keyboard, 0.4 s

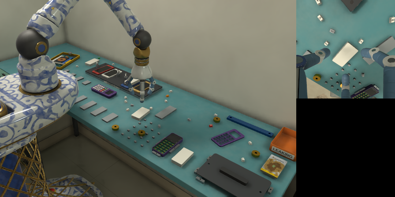R -16 626 1085, 0 100 0, 90 0 -43, 70, tips 0 -43 146, 37 22 146, -37 22 146. Base. Camera 1516, 1 51 86, 100 -2 0

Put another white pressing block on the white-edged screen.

> d6 f47 s28 e8
